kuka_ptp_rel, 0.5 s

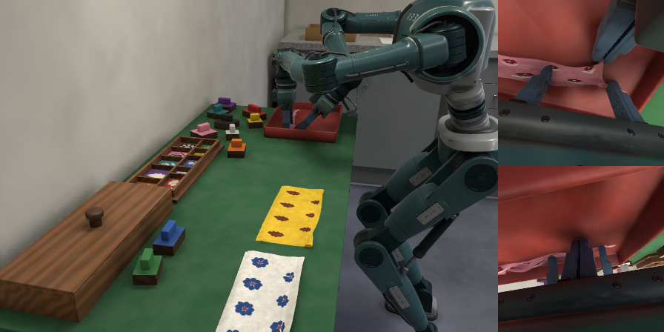R joints 91 -3 -114 108 -134 82 -62, 405 76 22, 63 5 -78, -7 100 0, 1. L joints 77 23 -87 90 82 -89 -109, 455 64 19, -7 -1 -100, -8 100 0, 81. Torso joints 312. Base. Camera 217 1477 490, 23 -89 -40, -97 -25 0

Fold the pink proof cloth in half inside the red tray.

R: PTP_REL {A1 -0.06, A2 -0.11, A3 -0.04, A4 0.18, A5 -0.05, A6 0.20, A7 0.23}
R: GRIP(0.0)
L: PTP_REL {A1 0.05, A2 0.38, A3 -0.09, A4 0.99, A5 -0.92, A6 0.47, A7 0.35}
L: GRIP(81.3)
